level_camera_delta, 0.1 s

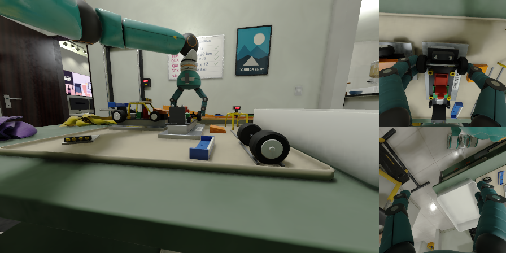R 304 -242 -59, 0 100 0, -83 0 57, 126, tips 0 -75 146, 12 74 147, -12 74 147. L -2 20 484, 1 100 1, 99 -1 -17, 88, tips 0 52 145, 12 -53 146, -12 -53 146. Base. Head 34 9. Camera 936, 0 15 99, 100 0 0

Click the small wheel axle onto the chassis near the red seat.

R501500503500500500500 L499511500499500501485t500472498i500526499m500524500 B500500500 E499500
